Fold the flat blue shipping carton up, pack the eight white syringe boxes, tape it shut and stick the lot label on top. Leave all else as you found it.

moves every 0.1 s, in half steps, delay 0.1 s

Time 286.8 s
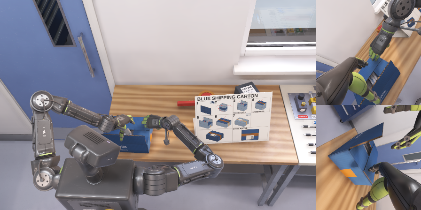C552 R469847486501586551401493513096t515487623i519600626m504607625r487606621l472602603e538811402 L435823463500600500452500412096t515512623i521396625m505394625r487393622l472395602e357735447

hold
hold
Ri505491502 L499502506
hold
hold
Ri505491502
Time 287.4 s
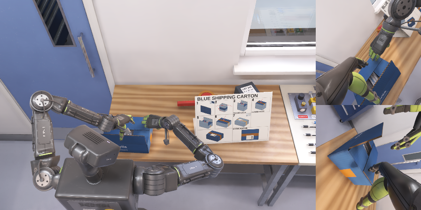C552 R469847487501586551401493513096t515487623i520600626m504607625r487606621l472603603e538811402 L435823464500600500452500412096t515512623i521396625m505394625r487393622l472395602e357735447

hold
L497502502t500495501i500504501m499504500r500505500l500503502
Ri505491502 L496520505t500487501i500512501m499512500r500512500l500509505e498524514
L497538510t500486501m500512500r500512500e495550526
L500540520i500507499m500512500r500511500l501509504e498550524
L501532532i500507499m500511500r500511500l501510503e502534516
Ri505491502 L503522543500498500500t499496498i500503499m500505500r500505500l500507502e503520510
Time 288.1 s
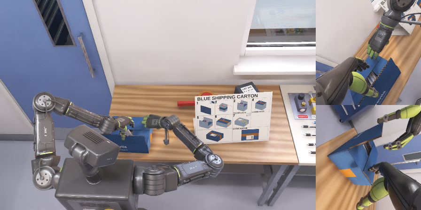C552 R469847487501586551401493513096t515487623i521600626m504607625r487606621l472603603e538811402 L434829466499600500452500412074t516497626i521408626m504407625r487407622l472405607e357743451

L504514548t499503500i500504500m500505500r500505500l500505501e503516508
Ri505491502 L503518550t499498500i501500500m500501500r500505500l500504500e503518508
L503526550t499489501i500503501m500502500e500534513
L502536549502500499500t499477501i500506500m500503500e495550516
L501544542t499472500i499509500m500504499e499552516
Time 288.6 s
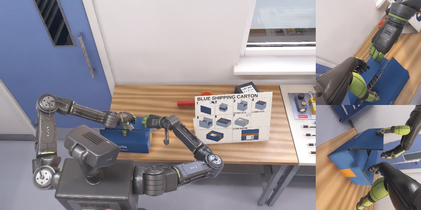C552 R469847487501586551401493514096t515487623i521600626m504607625r487606621l472603603e538811403 L436835477499600499453499412075t517504624i521413626m504414625r488417622l473416609e358749454

L500550530t500481500i500504499m500502499
L501548522t501493500i500498500m500499500e501550512
L501546514t501499500i500495500r500498500l500498500e493556510
L500544507i500496500e496550508
L500530503t502498500r500498500l500498500e496534505
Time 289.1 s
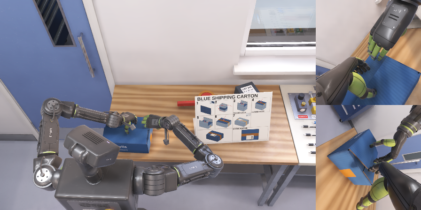C552 R469847487501586551401493514096t515487623i521600626m504607625r487606621l472603603e538811402 L436846483499600499453499412060t514492625i521418626m504416625r488417622l473415609e358762457

Ri505492502 L498516501t502497500e497518502
Lt503496500m500499500e498510501
Lt503495500
R505524504496504488500 L497516500t503494500i501498500m500498501
R516494511498522487500 Lt504493500
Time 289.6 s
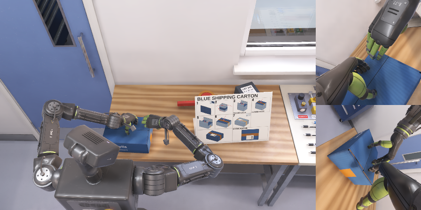C552 R469847487501586551401493514096t515487623i521600626m504607625r487606621l472603603e538810402 L437848484500600500453500412062t513494624i521417625m504417625r487415622l472413609e357765457

R531460521498542484500i505492501
R539428528500554487500i502493501 Lt504492500i500498500
R537412525503556490500i498507498
R538414524504554492500i496512497 Lt504490501m500497501
R541420527505554494500i496511497 Lt504490501i500497501m500496501
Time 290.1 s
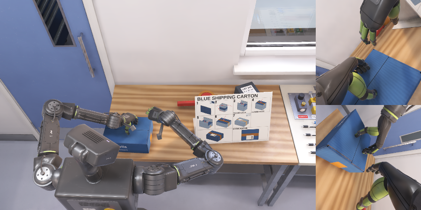C552 R478834491525585546412500548096t515487623i525594627m504607625r487606621l472603603e538807406 L437848484500600500452500412062t514494624i521417625m504417625r487415622l472413609e357765457

R549440531504554495500 Lt504489501
R561458537502556493500 Lm500496501
R571476544502554493500 Lt504489500i500498500
R578492546504554495500 Lt502492500i500500499m499500500
R582500548504554495500 Lt501488500i500504500m500502500
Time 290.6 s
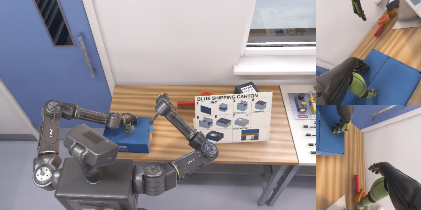C552 R494819500549582528448502585096t515487623i521605624m504607625r487606621l472603603e533804416 L436848484500600500452500412062t515493625i521415626m504416625r487415622l472413609e357764457

R583500550504552492500 Lt501481498i500508499m500504499
R583500550504552492500 Lt501481499m500504500
R580500545502550493500 Lt501484499i500506500m500502500
R549500528502532496500 Lt502490499i500502500m500499500
R517500509 Lt501493500i500499501
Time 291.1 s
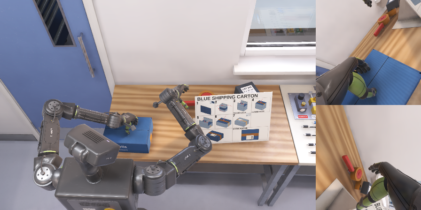C552 R518819512561579502496501600096t515487623i521605624m504607625r487606621l472603603e526803424 L437848484500600499453499412054t514489624i521421625m504420625r487415622l472413609e357764457

Lt501496500i500498500m500498500
Lt501497500i500497500
Lt501498500i500496500m500498500
R498500501 Lt501499500
L495516496m500498501
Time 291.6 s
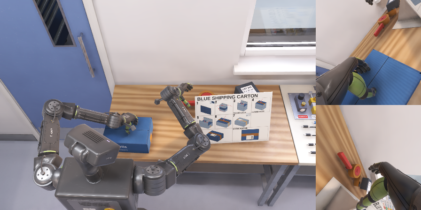C552 R520820513561579500501500600096t515487623i521605624m504607625r487606621l472603603e526802425 L437848484500600499453499412055t514489624i521421625m504418625r487415622l472413609e357764457

L495516494t501500501i500496501 B502500500
L494516489 B504500500
L493516485i500496500 B506500500
L491518482 B507499500
L491518479 B509499500
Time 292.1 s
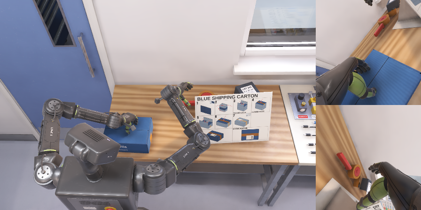C552 R520820515561579500501500600096t515487623i521605624m504607625r487606621l472603603e526802427 L437848484500600500453500412056t514489624i521418625m504417625r487415622l472413609e357764459

L492518473 B511499500
L491518469 B512499500
L490518467t501500500 B513499500
L489518466e496508501 B515499500
L489518463e498508501 B516499500
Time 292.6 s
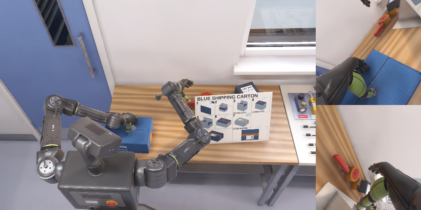C552 R521820522561579500501500600096t515487623i521605624m504607625r487606621l472603603e527802433 L437848484500600500453500412058t514490624i521416625m504417625r487415622l472413609e357765465

L491518464e501512502 B515499500
L489518463e497514502 B516499500
L488518461e497516502 B516499500
L489518463e497516502 B516499500
L489518466e501518502 B515499500
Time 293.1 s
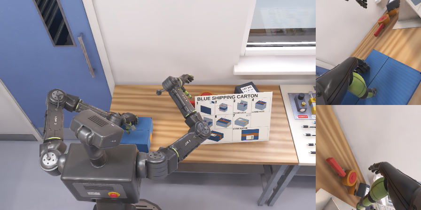C552 R523820529561579500501500600096t515487623i521605624m504607625r487606621l472603603e528802441 L437848484500600500453500412058t514490624i521416625m504417625r487415622l472413609e358765473

L489518466e500516503 B514499500
L490518467e502516503 B513499500
L490518470e502514503 B512499500
L491518474e502512503 B510499500
L491518479 B508499500
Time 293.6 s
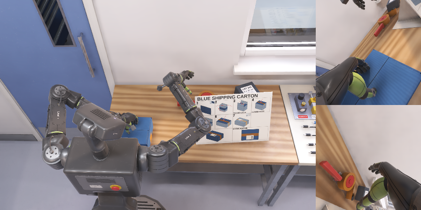C552 R524820538561579500501500600096t515487623i521605624m504607625r487606621l472603603e529802449 L437848484500600500453499412058t514490624i521417625m504418625r487415622l472413609e359765481

L493518480 B507499500
L492518483 B506500500
L493518488
B501500500
hold
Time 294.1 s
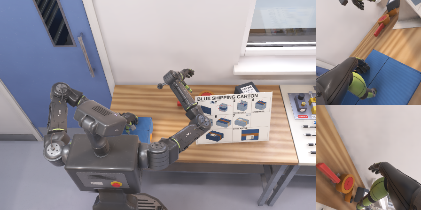C552 R524820540561579499501500600096t515487623i521605624m504607625r487606621l472603603e530802452 L437848484500600500453499412058t514490624i521417625m504418625r487415622l472413609e360765484

hold
hold
hold
hold
R497536500t500512501i500483501m500488500r500487500l500490505 L497498500500500500500
R497574500
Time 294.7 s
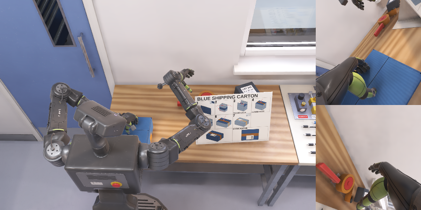C552 R524820541561579500501500600096t515488623i521605624m504606625r487606621l472603603e530802452 L437848484499600499453499412058t514489624i521416625m504417625r487415622l472413609e360765484

R499590498t500514501i500485501m500488500r500487500l500490504
R499588498t500512500i500488500m500488500r500487500l500489502 L498506497
R499588498t500513500i500494500m500488500r500487500
R496582498t500510500i500495500m500488500r500495500l500493500
R496550498t500504500i500497500m500495500r500496500
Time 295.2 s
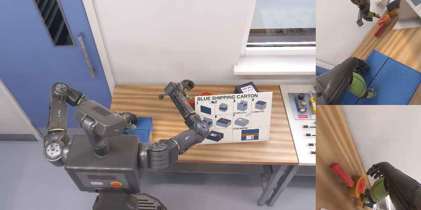C552 R524845541561579499501500600058t515510624i521582625m504585625r487582621l472585609e528812448 L437847485500600500453500412059t514491624i521417625m504418625r487415622l472413609e360765484

R499516498t500499500i500499500m500501500l500498500
Rt501510499i500494499m500498499
Rt500502500i500499500m500498500
Rt500510499i500494500m500496500
Rt499497500i500502500m500499500
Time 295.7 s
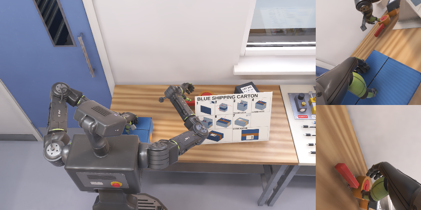C552 R524850541561579499501500600047t515517624i521577625m504580625r487580621l472582609e527814447 L437847485500600500453500412058t514491624i521417625m504418625r487415622l472413609e360765484

R494510499t500503500i500496500m500495500r500495500l500494500
R487532502499502498500t500502500i500497500
R485548504m500496500r500495500l500494500
R488550504502502499500t500503500i500499500m500499500r500496500
R493548500t501516497i499493499m500496499e487512502
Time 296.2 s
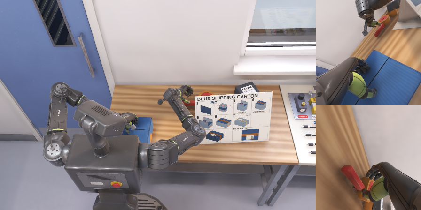C552 R522858542562579498502501600038t515521624i521573625m504574625r487575621l473575609e524817448 L437847485500600500453500412058t514491624i521417625m504418625r487415622l472413609e360765484

R494546499t500504500i500498500m500499500
R499540498t501514496i500491498m500495499
R499534498t499491502i500503501m500500501
R497520500t499491502i500504501
Rt499488502i500506501
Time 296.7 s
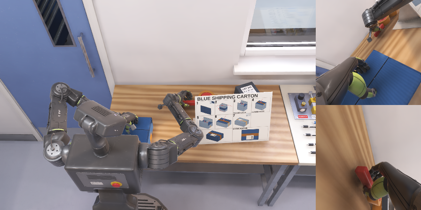C552 R522868542562578498503500600023t515531622i521567624m504571624r487573621l473575609e521820448 L437847485500600500453500412058t514491624i521417625m504418625r487415622l472413609e360765484

Rt500496500i500502500
hold
hold
Rt500512500i500489500m500488500r500488500l500488500
hold
Rt500505500i500495500m500499499r500494500l500494500
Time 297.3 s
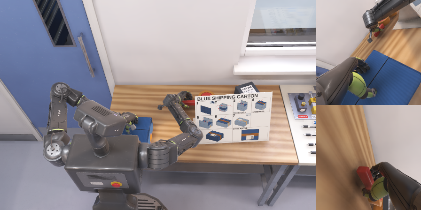C552 R522870542562579498502500600025t515526624i521567626m504566626r487566622l472568609e520821448 L437847485500600500453500412058t514491624i521417625m504418625r487415622l472413609e360765484

Rt501509497i500497498m500499498r500497500l500498500
Rt503525490i499489496m500495497r501496499
R499498498t505539481i499481492m500489496r501494498
Rt505538481i499479492m500489496r501492497
Rt505538480i499477490m501487495l500497500
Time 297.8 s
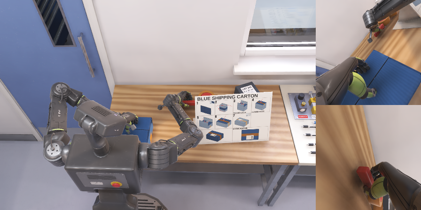C552 R522870542562578499502500600016t515533623i520564625m504564624r488564622l472564609e521821448 L437847485500600500453500412058t514491624i521417625m504418625r487415622l472413609e360765484

R499488498
R499472498500500503500
R500452500502500506500
R500438500502502506500
R502428499500502507500
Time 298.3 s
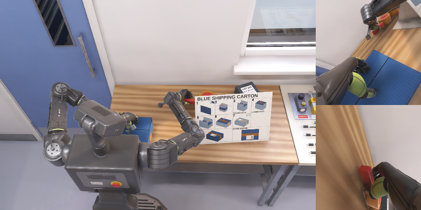C552 R522863542559580499502500600016t515533623i517564624m504563625r487562621l472561609e522819447 L437847485500600500453500412058t514491624i521417625m504418625r487415622l472413609e360765484

R502424499500500507500t504536481
R502422499502500509500t503535482i503477491
R504416499500502510500
R507414500501500514500t502534483m500489495r500495498e519462508
R510412500501500522500
